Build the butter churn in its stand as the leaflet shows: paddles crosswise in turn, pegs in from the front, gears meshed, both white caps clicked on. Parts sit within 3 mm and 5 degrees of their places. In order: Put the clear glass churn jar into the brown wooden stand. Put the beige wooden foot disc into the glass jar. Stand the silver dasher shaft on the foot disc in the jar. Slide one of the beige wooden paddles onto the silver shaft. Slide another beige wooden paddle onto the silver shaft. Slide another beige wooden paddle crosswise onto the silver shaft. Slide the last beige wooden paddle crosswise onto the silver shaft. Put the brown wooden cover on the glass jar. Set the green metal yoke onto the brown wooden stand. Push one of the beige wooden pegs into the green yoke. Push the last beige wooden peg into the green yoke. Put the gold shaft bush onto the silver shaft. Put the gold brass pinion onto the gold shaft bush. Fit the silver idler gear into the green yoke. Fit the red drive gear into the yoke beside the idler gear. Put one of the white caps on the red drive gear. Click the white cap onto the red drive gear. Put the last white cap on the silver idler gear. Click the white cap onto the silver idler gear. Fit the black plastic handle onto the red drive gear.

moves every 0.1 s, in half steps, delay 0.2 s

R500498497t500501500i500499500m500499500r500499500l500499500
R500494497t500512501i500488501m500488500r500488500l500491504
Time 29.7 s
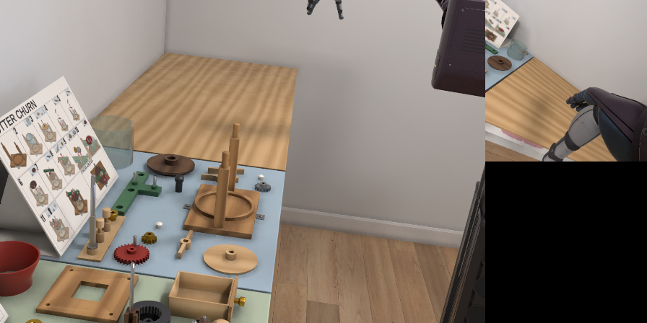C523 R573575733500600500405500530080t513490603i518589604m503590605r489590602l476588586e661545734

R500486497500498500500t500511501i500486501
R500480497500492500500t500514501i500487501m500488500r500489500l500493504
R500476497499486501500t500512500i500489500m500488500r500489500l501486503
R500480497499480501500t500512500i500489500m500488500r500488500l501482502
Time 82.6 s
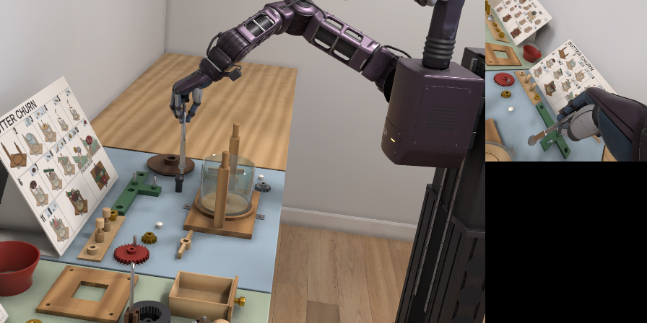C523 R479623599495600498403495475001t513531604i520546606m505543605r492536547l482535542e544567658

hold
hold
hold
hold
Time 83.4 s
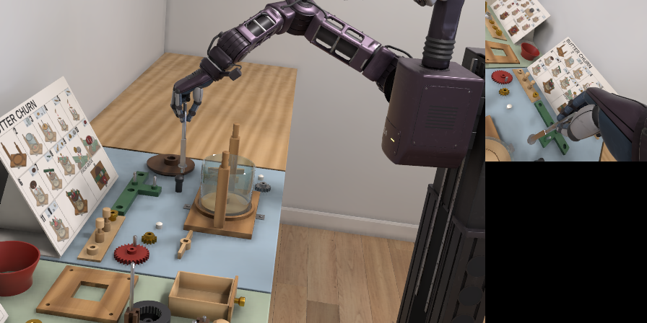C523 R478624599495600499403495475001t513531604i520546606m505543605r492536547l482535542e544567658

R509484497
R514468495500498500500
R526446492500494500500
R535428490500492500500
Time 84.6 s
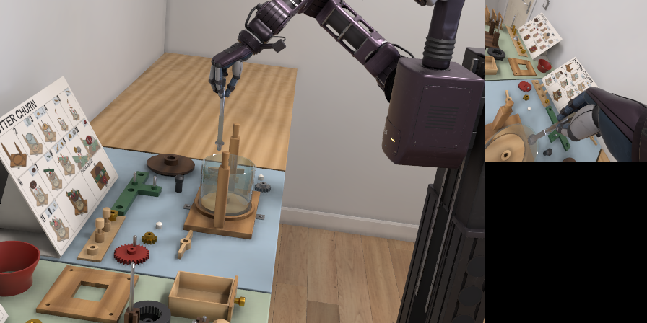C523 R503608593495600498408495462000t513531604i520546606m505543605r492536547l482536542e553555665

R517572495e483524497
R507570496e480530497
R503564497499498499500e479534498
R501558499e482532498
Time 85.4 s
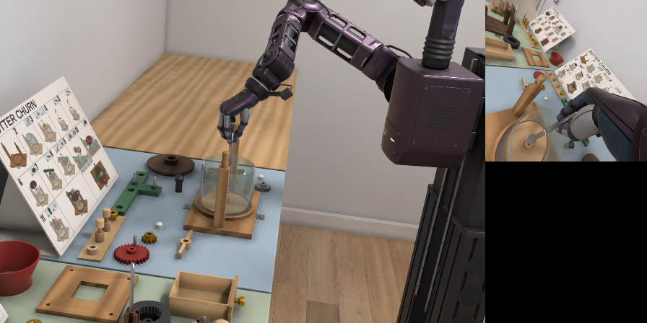C523 R507633592495600497409495460000t512531604i520545606m505543605r492536547l482536542e547566664

hold
hold
hold
R501500499
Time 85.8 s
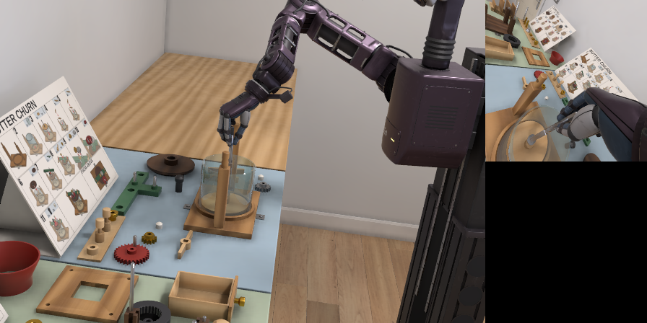C523 R507633592495600498409495460000t512531604i520545606m505543605r492536547l482536542e547566664

R501500501501500501500
R501500504501502504500
R501500504
R501500504500502503500
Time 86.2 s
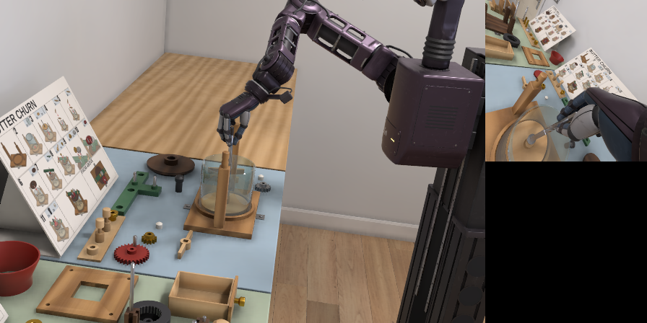C523 R507634593494600498408494460000t512531604i520545606m505543605r492536547l482536542e547566664

R503500503500502503500
hold
R501498499
hold
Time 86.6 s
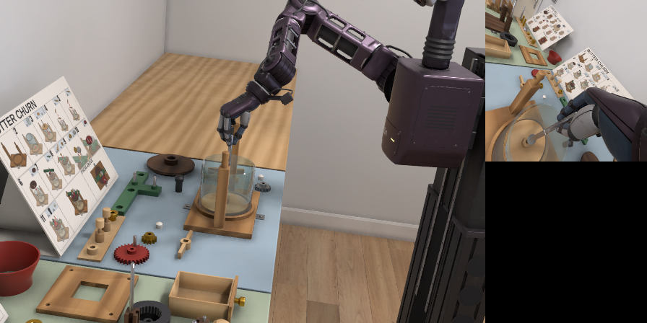C523 R507634594492600498408492461000t512531604i520545606m505543605r492536547l482536542e547567665

hold
hold
R501498499501500501500
R503500497500502503500
R503504497500502503500
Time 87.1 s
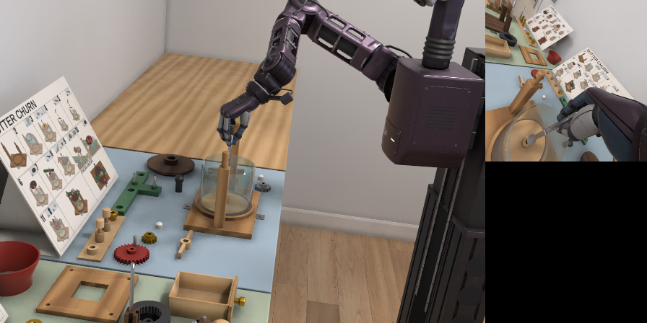C523 R507634594492600498408492461000t512531604i520545606m505543605r492536547l482536542e547567665

R503506497
R503508497
R504508499
R504508499
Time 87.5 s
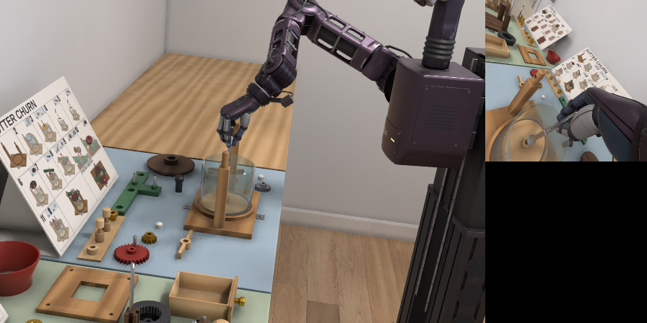C523 R507635594491600498408491462000t512531604i520545606m505543605r492536547l482536542e546568665

R501508499
R501508499
R503508497
R503508497
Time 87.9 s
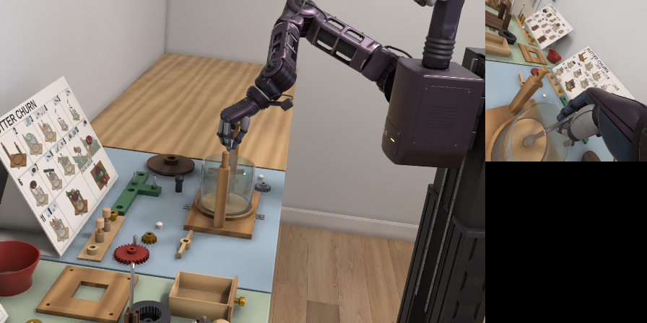C523 R507637594491600498408491462000t512531604i520545606m505543605r492536547l482536542e546569665

R503508497
R501506499
hold
hold
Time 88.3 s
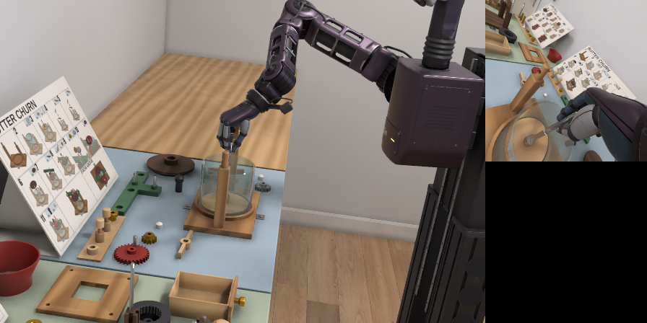C523 R507639594491600498408491462000t512531604i520545606m505543605r492536547l482536542e545571665

Rt500506498i499495498m500498499
Rt500502499i500498499m500499499
Rt500499500i500501500m500501500
Rt500497500i500504500m500503500
Rt500495500i500505500m500505500
Rt500490500i501513500m500514500r500499501l500499503
R503500497t500493500i500509500m500512500r500499505
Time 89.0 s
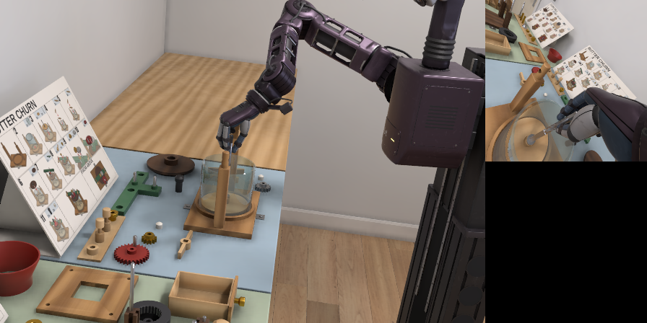C523 R507639594491600498408491462005t512529604i520548606m505545605r492536547l482536542e545571665

Rt500497500m500507500r500499504l500499504
Ri499500499r500499506l501498503
Rl501498503
R501498499i500499500r500500504
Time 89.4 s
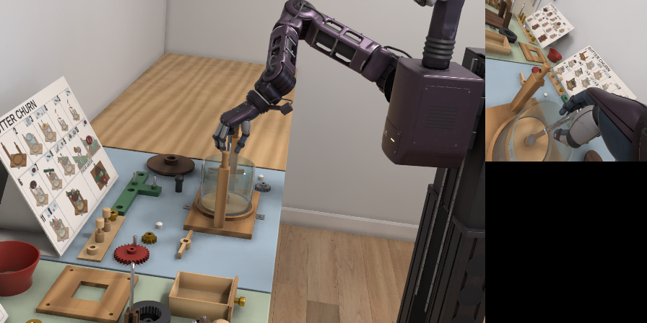C523 R507639594491600498408491462023t512522604i520557606m505557605r492534551l481534546e545571665

R501488499r500500502
R501476499l500500501
R503458497l500500501e514468500
R501440496l500500501e520456500
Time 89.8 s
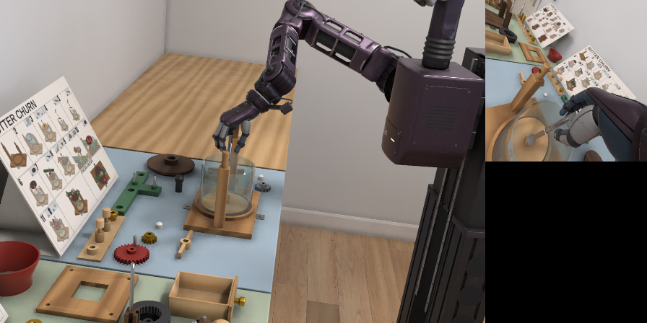C523 R507638594491600498408491462022t512522604i520556605m505557605r492534555l482532548e546569665

R499424493500502500500l500500501e523452497
R496418487501504501500e523452492
R489430469500510503500e510458468
R481450449500518503500
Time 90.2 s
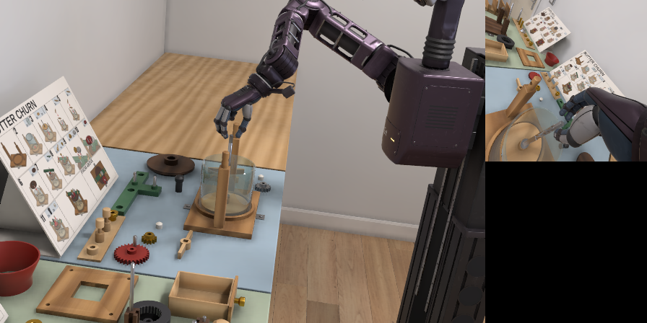C523 R507625593491600498407491463021t512522604i520556605m505557605r492534555l482532550e550560664

R473474426499528504500
R467498412499532504500
R466518408499534504500
R467536409499534507500e476522375
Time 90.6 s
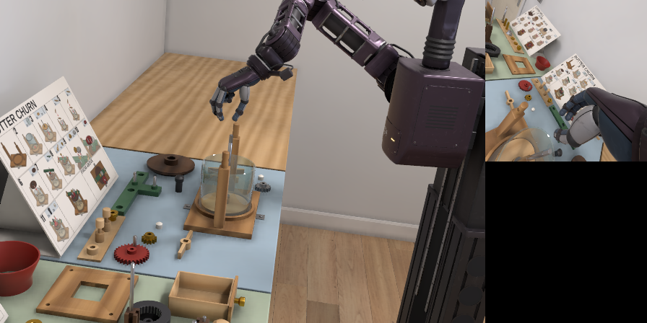C523 R502616582489599499403489478021t512522604i520556605m505557605r492534555l482532550e546556647

R470552415499532507500e480538377
R471566419499530507500e480564388
R474576428497526506500e474594411
R478584440497520506500e474614430
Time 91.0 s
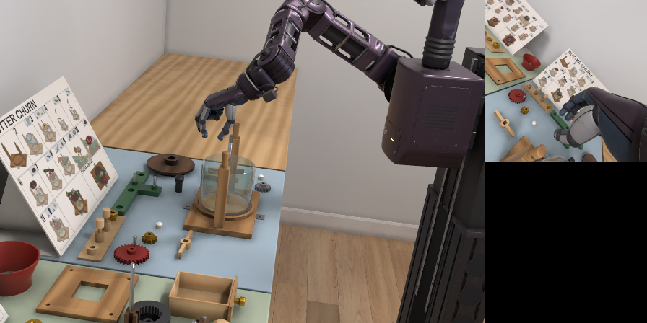C523 R495625563486599502401486501021t512522604i520556605m505557605r492534555l482532550e542564622

R483596463499514504500e478622457
R487602481500510503500e486620477
R492608494e490618490
R494610500500502503500e500616497
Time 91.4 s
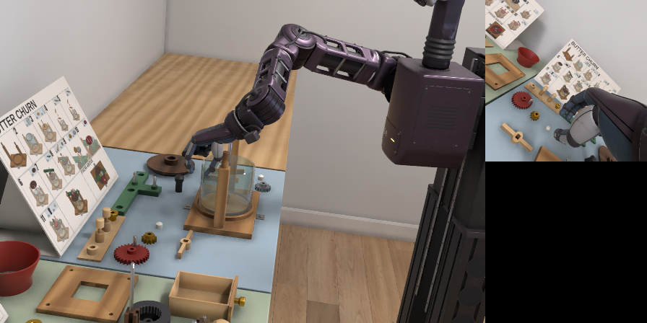C523 R490643553484599503402484515021t512522604i520556605m505557605r492534555l482532550e537588612

R497600503e506606500
R497582503e511588503
R500558503e510562502
R501534501e507536499
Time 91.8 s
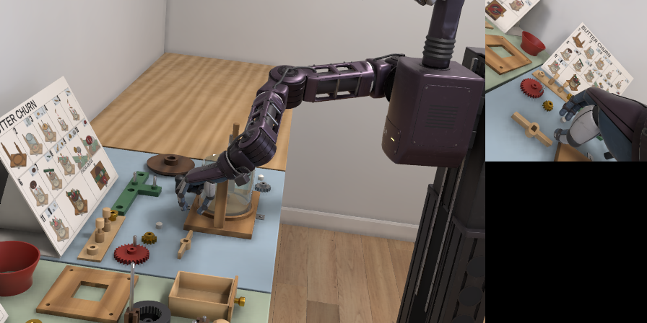C523 R489664552484599503403483517021t512522604i520556605m505557605r492534555l482532550e538610611

R503516500
hold
hold
R500498500500502500500
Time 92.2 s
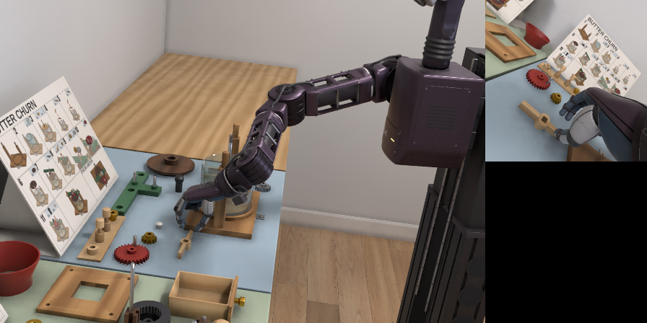C523 R488671553483599503403483516021t512522604i520556605m505557605r492534555l482532550e539614611

hold
hold
hold
R501508501
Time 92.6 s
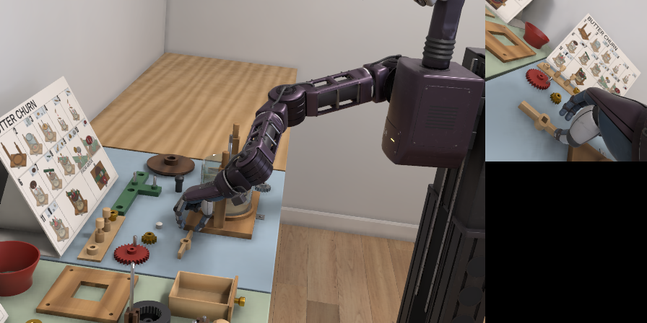C523 R488671553483599503403483517021t512522604i520556605m505557605r492534555l482532550e540614610

R501520504e504522501
R501528504500502503500e510532504
R501528504t500505500i500495500m500496500e510530502
R501522501e507520496
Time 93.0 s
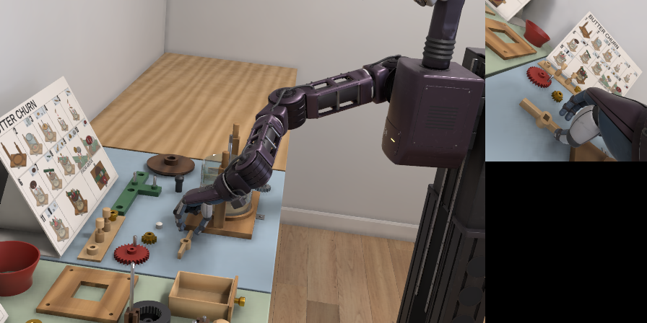C523 R488674553483598503403482518021t512522604i520556605m505557605r492534555l482532550e540618611

R503514500t500505500i500494500m500496500e503508497
R503508500t500504500i500494500m500496500
Rt500504500i500494500m500496500
Rt500504500i500494500m500496500
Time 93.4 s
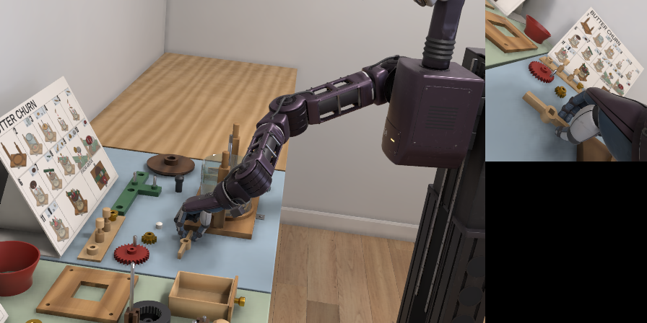C523 R488678554482598503403482518010t512528604i520550606m505552605r492534555l482532550e541621610

Ri500495500m500495500
Rt500499500i499499499m500495500
Rt501503499i499496499m500500499
Rt501508498i499495498m500499499
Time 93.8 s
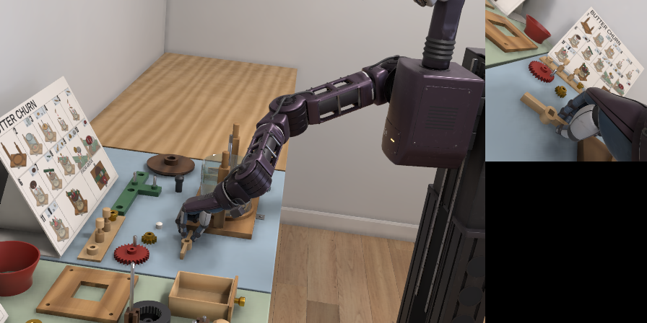C523 R488678554482598503403482518005t512529605i521546606m505547606r492534555l482532550e541621610

Rt502514496i499493498m500498498r500500498l501500498
R501500501t502515495i498492497m500495498
Rt502513495r500500497
Rm499494497l501500498
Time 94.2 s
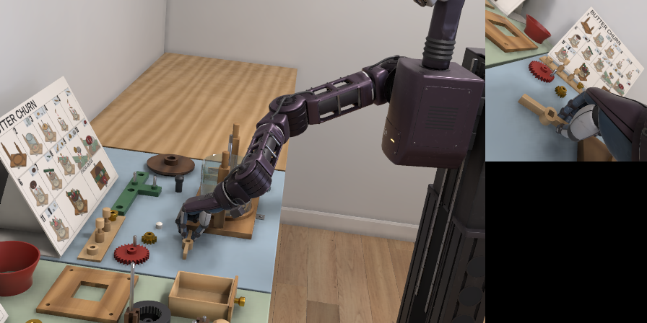C523 R488678554482598503403482518004t512531605i521545606m506548605r492534554l483532548e541621610

Rr500500498
hold
Rt502513496r500500498l500500498
hold
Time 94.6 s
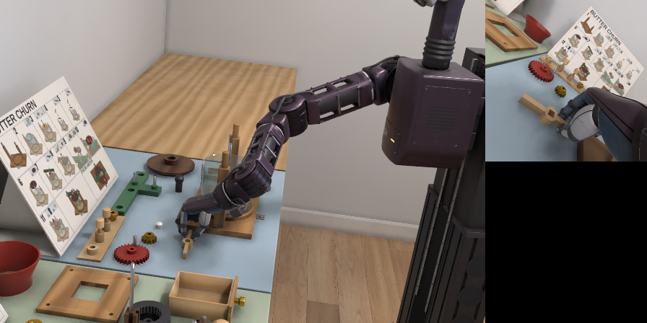C523 R488678554482598503403482518003t512530604i521545606m505548605r492533551l483532547e541621611

R501492499
R503482500r499500498l500501498
R503460500
R503434503e481446513
R503410506e474404508
